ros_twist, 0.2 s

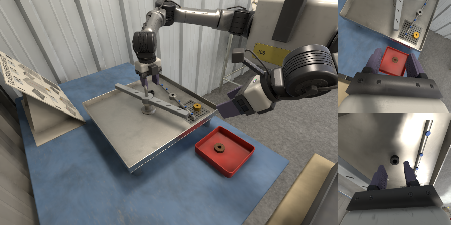R 559 -292 134, 0 0 -100, -100 2 0, 42. L 553 87 232, 18 -68 -71, -97 -26 0, 60. Camera 895 267 506, -47 -60 -64, -77 63 -3

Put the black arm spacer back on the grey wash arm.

right_twist: {linear: {x: 0.001, y: 0.003, z: -0.066}, angular: {x: 0.01, y: -0.01, z: -0.10}}
right_gripper: {position: 0.042}
left_twist: {linear: {x: 0.000, y: 0.000, z: 0.000}, angular: {x: 0.00, y: 0.00, z: 0.00}}
left_gripper: {position: 0.060}
